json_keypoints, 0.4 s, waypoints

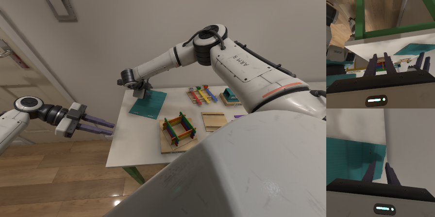R 625 -291 48, 40 -52 -75, 46 -59 66, 36. L 480 0 61, -41 -67 -62, 86 -52 0, 26. Base. Head -35 48. Camera 134 -46 486, 54 -38 -74, -58 -82 0
{"right": {"points": [576.4, -228.5, 138.2, 612.0, -274.1, 29.4, 637.9, -307.5, 66.3]}, "left": {"points": [529.0, 80.5, 134.5, 499.7, -12.2, 60.5, 460.3, 11.7, 60.6]}, "base": [0.0, 0.0, 0.000], "head": [-0.616, 0.841]}

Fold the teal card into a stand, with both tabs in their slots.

{"right": {"points": [600.2, -257.3, 146.3, 601.6, -258.9, 14.6, 661.9, -336.7, 61.2]}, "left": {"points": [529.5, 80.9, 133.9, 500.1, -11.8, 59.9, 460.7, 12.1, 59.9]}, "base": [-0.2, 0.1, 0.000]}
